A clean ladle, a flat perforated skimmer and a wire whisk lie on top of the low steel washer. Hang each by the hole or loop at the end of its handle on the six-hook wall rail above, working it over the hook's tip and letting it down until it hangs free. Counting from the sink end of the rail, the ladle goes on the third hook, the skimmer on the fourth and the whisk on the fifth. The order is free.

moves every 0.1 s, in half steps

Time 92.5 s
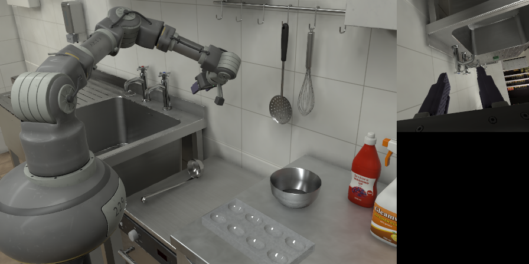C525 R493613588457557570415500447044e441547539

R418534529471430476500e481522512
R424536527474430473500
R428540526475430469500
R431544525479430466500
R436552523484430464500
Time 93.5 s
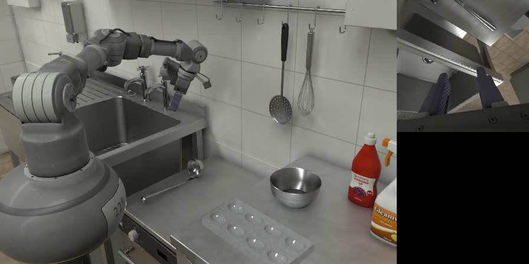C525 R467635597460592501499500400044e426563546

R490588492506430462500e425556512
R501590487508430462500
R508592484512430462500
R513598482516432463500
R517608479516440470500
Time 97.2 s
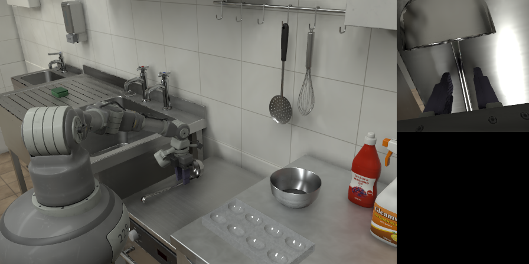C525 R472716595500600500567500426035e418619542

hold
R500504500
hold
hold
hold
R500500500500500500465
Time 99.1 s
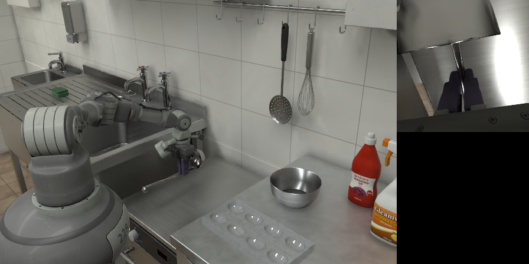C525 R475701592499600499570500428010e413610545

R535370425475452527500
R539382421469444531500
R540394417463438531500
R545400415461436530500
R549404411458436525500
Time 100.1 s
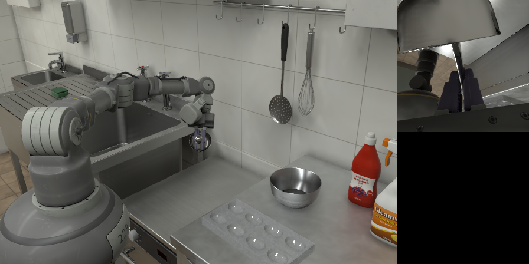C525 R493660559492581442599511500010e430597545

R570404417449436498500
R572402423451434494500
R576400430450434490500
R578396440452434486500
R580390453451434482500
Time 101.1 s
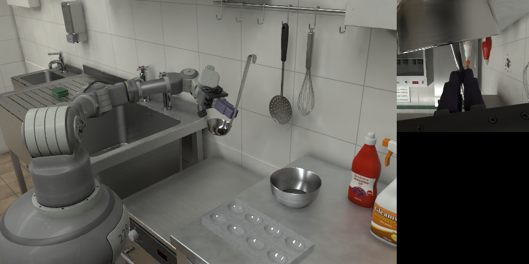C525 R524618542566527430568517571010e409605546

R566398598470436461500
R565406617474440462500
R565420623482452469500e544540491
R562434618489466479500e570518495
R556454596493480489500e581500496
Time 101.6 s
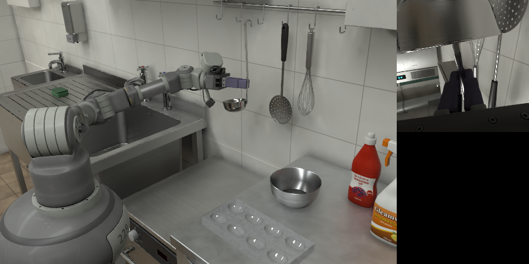C525 R537600563590500457543517589010e412612545

R547470569e576488497
R532484540e553492496
R516492519
hold
hold
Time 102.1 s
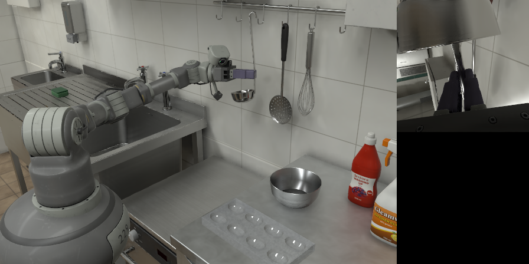C525 R543597572592497461539517590010e422611544

hold
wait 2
R510502508
R521508517
R531510525
R535514526
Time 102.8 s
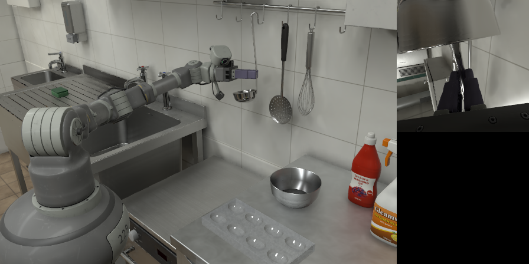C525 R546598574592497461539517590010e427610544

R528516521e556498487
R522522515e545506487
R514524508e528510489
R508524501e515510495
R505522498e506510496
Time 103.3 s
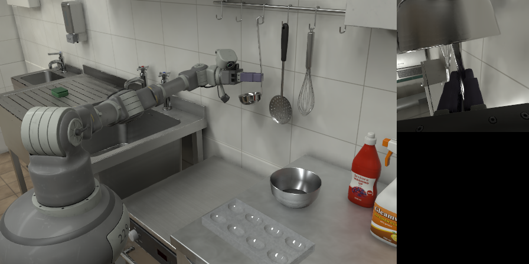C525 R550602577592497461539517590010e435610542

R501522496501500503500e503512497
R501516498e503508497
Re501504498
hold
hold
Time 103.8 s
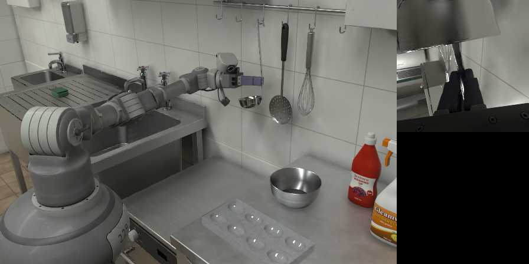C525 R551605577592497461539518590010e436612541

hold
R508498495502500501540
R517498489503500499540
R524498488502500501540
R525498486502500501540
R521500489503502503540
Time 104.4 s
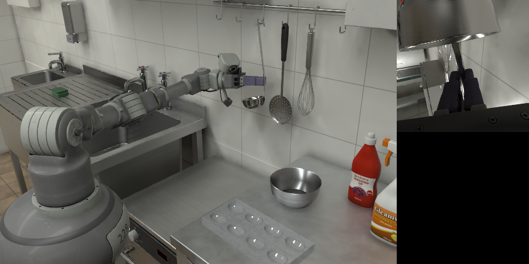C525 R553604576592496461539518590011e438612541

R514502490503502503540
R509502493503502503540
R507502494503500503540
R503498499503500503540
R500498500501500503540
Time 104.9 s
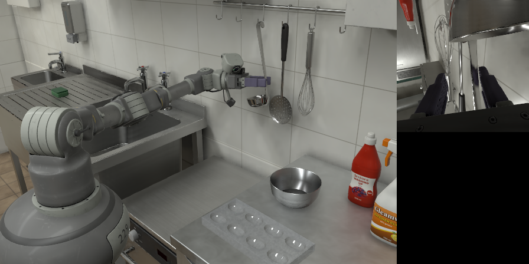C525 R555605575592497461539517590051e440611540

hold
hold
hold
R498500499
hold
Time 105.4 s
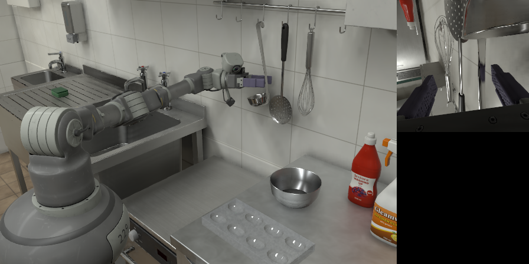C525 R555605575592498461539518590087e440611540

hold
hold
hold
hold
R500498500
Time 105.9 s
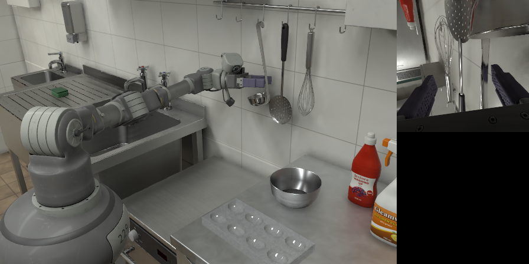C525 R555605575592498461539518590087e439611540

hold
hold
R482500508
R460500515
R431502519
R411502515
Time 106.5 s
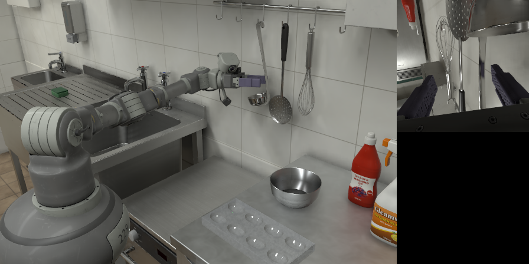C525 R550605577592498461539518590087e435612541

R402502499
R401500484
R414500474
R433498473
R458498480
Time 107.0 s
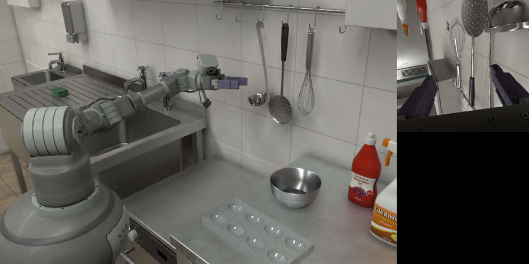C525 R532605575592498461538518591087e414618543

hold
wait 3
R500500500
hold
R500502500
hold
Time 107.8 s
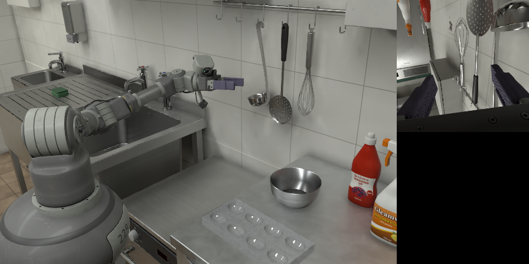C525 R530605574592498461539518590087e412619543

hold
hold
hold
hold
hold
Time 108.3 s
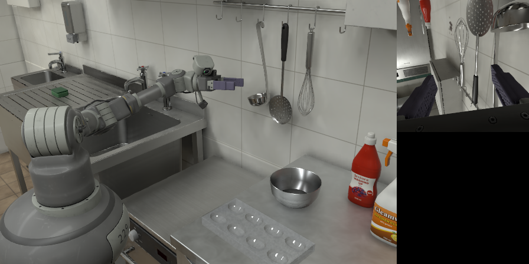C525 R530605574592498461539518590087e412619543

hold
hold
hold
hold
hold
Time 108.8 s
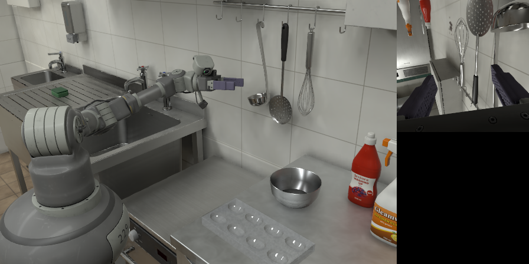C525 R530605574592498461539518590087e412619543

done
